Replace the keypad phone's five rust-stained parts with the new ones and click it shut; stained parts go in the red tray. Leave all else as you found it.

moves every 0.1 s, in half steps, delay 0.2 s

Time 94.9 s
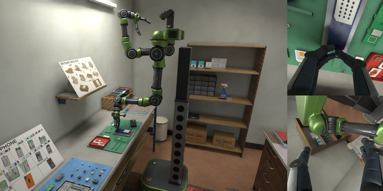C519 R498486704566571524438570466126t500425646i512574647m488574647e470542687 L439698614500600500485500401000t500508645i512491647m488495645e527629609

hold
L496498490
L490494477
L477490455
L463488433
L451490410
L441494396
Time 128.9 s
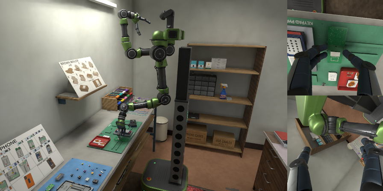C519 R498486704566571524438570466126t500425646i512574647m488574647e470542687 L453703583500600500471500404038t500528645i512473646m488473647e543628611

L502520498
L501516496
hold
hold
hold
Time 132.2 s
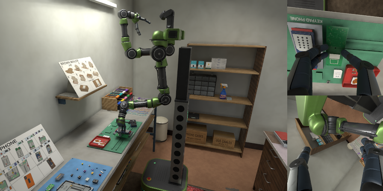C519 R498486704566571524438570466126t500425646i512574647m488574647e470542687 L453700590500600500471500404032t500524645i512475647m488475647e545628610

L508496590
L506502566
L505506542
L503508520
hold
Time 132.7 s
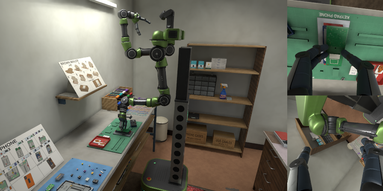C519 R498486705566571524438570466126t500425646i512574647m488574647e470543687 L454698608501600500471500404032t500524645i512475647m488475647e545628605

hold
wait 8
L499504496
hold
L499504496
L499504496
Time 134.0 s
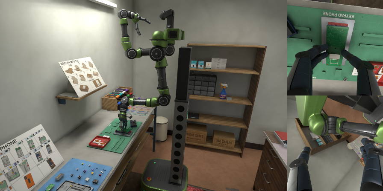C519 R498486704566571524438570466126t500425646i512574647m488574647e470542687 L454698610501600500471501404032t500524645i512475647m488475647e544628605

hold
L502506498
L502506498
L502506498
L502506498
L502506498
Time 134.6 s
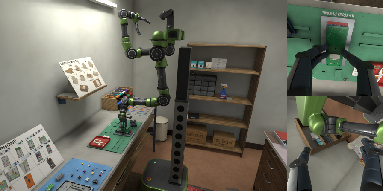C519 R498486704566571524438570466126t500425646i512574647m488574647e470542687 L454699610501600500471501404032t500524645i512475647m488475647e543628605

L502506498
L501506496
L501506496
hold
hold
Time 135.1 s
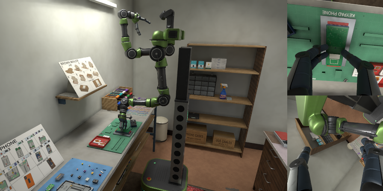C519 R498486704566571524438570466126t500425646i512574647m488574647e470542687 L454700610501600500471501404032t500524645i512475647m488475647e543628605

L502504498
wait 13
L502502498
Lt500492497i500508498m500508498
Lt500499499i500502499m500502499
Lt500504500i500498500m500498500
Lt500505501i500497500m500497500
Lt500505501
hold
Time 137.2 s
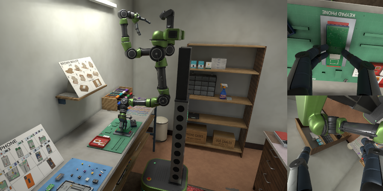C519 R498486704566571524438570466126t500425646i512574647m488574647e470542687 L454700610501600500471501404034t500526645i512475646m488475646e543628605

L501500496t500501500
hold
L501496496
L502492498500498500500t500496500i500504500m500504500
L497488496500488502500t500488500i500512500m500512500
L493484497500476502500t500488500i500512500
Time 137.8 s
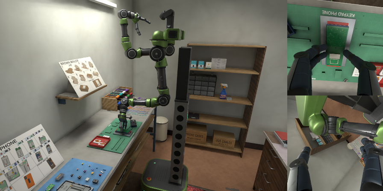C519 R498486704566571524438570466126t500425646i512574647m488574647e470542687 L454700610501600500471501404040t500529645i512472647m488472646e543628605

L485486496501452506500t500494500i500504500m500504500
L477490498503432508500t500495499i500504499m500503499
L471496498504412515500t500497500i500504500m500503500
L467498497507400521500t500497499i500503499m500502499
L467500495510394525500t500493497i500506498m500506498
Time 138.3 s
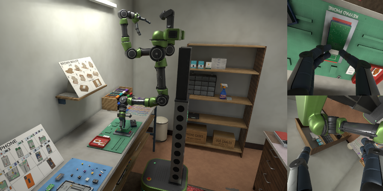C519 R498486704566571524438570466126t500425646i512574647m488574647e470542687 L452697610498600501492501400018t500518645i512482647m488482646e540629606

L467500495514392526500t500499500i500501500m500500501
L467502495518390525500t500496499i500503500m500503500
L467502495522390525500t500493498i500505499m500505499
L465502495528392522500t500501501i500499500m500501500
L463502496529392520500t500504502i500498501m500499501
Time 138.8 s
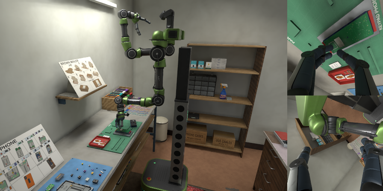C519 R498486704566571524438570466126t500425646i512574647m488574647e470542687 L444697610480598501559513420009t500513644i512487646m488486646e532629608

L465502495532392513500
L463502496534394509500t500503501
L463500496535394501500
L463500496536394494500
L463500496535394488500
